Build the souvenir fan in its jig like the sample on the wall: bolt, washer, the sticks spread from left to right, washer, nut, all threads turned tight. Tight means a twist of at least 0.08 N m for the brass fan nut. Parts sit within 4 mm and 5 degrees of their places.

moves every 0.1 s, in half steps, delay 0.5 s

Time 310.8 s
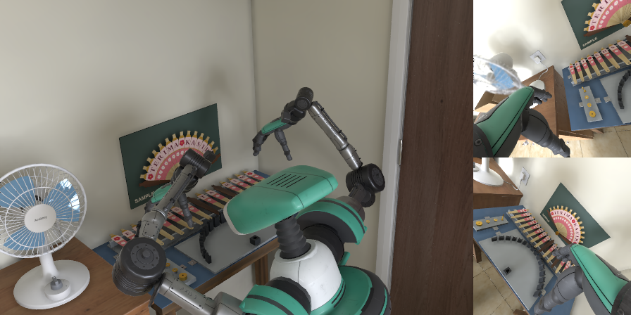C525 R523681635500600500411500545096t515488623i521606624m504606625r487607622l472604602e594699616 L449689560499600500589501454096t515512623i521394624m504394625r487393622l472396602e445663469

hold
Lm500502500
Li498500500m500519499r500511501l500502501
Li496500500m500544485r500542494l502524507
Li495500500m501554462r502563467l506554496
Lm502539457r503549448l507560468
Li498500500m502516471r502521458l505536455
Ll501510466
Lm500501494
Li500501500m500500495r500499495l500499495
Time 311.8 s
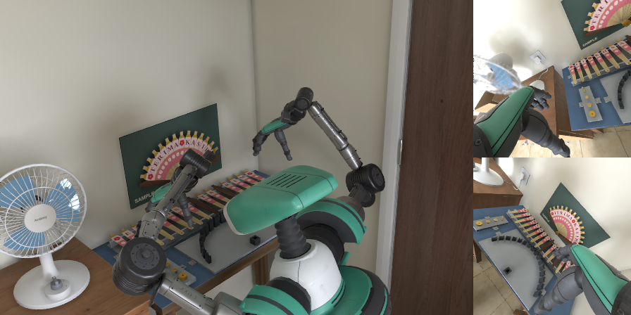C525 R523681635500600500411500545096t515488623i521606624m504606625r487607622l472604602e594699616 L449689560499600500589501454080t515512623i517394624m505441608r488440612l475426609e445663469

Lt500494502i500506502r500499496l501499497
L500502500t500489501i500511501
Lt500489501i500515498
Lt500490499i500511495
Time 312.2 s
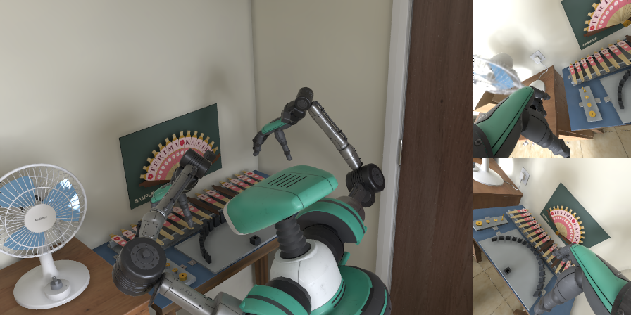C525 R523681635500600500411500545096t515488623i521606624m504606625r487607622l472604602e594699616 L449689560499600500589501454072t515512623i515395624m506457578r490461570l478462563e445663469

Lt500491495i500510488
Lt500489489i501511485
Lt500489484i501511489
Lt501490487i501510495
